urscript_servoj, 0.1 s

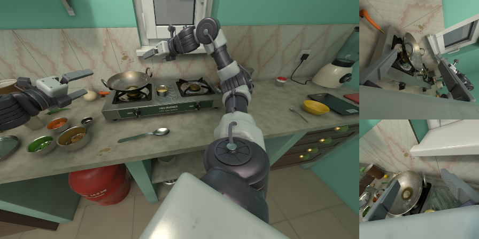R joints 70 78 -19 94 -75 -18 -71, 581 -557 179, 91 -8 -40, -17 -97 -18, 104. L joints 91 9 -80 72 -16 9 -44, 656 -232 142, 29 -95 -11, -59 -27 76, 104. Torso joints 518. Camera 102 -72 351, 41 -61 -67, -83 -56 0
servoj([1.2144, 1.3617, -0.3370, 1.6472, -1.3105, -0.3135, -1.2462]) # right
rq_move(1) # right
servoj([1.5797, 0.1566, -1.4003, 1.2579, -0.2801, 0.1633, -0.7661]) # left
rq_move(0) # left
set_torso([0.518])

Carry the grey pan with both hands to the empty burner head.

halt
